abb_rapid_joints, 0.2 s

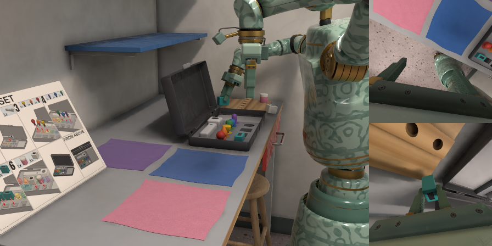R joints 121 94 -119 121 -115 65 -17, 459 -408 72, 38 19 -90, -46 89 0, 28. L joints 18 129 4 121 156 -93 54, 384 376 267, 0 0 -100, 0 -100 0, 110. Torso joints 222. Base. Camera 438 1433 469, 11 -96 -27, -99 -11 -1
T_ROB_R: MoveAbsJ [121.2,93.7,-118.5,120.5,-114.8,65.4,-17.2], vmax, fine, tool0;
T_ROB_R: g_MoveTo 27.5;
T_ROB_L: MoveAbsJ [17.8,129.1,3.9,120.9,156.0,-92.9,54.3], vmax, fine, tool0;
T_ROB_L: g_MoveTo 110.0;
Set_torso [221.5];
Set_base [0.0,0.0,0.0];

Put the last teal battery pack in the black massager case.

T_ROB_R: MoveAbsJ [122.4,99.2,-113.7,124.2,-110.9,72.8,-30.9], vmax, fine, tool0;
T_ROB_R: g_MoveTo 20.6;
T_ROB_L: MoveAbsJ [17.7,129.1,4.0,120.8,156.0,-92.9,54.3], vmax, fine, tool0;
Set_base [-0.1,-0.1,0.0];
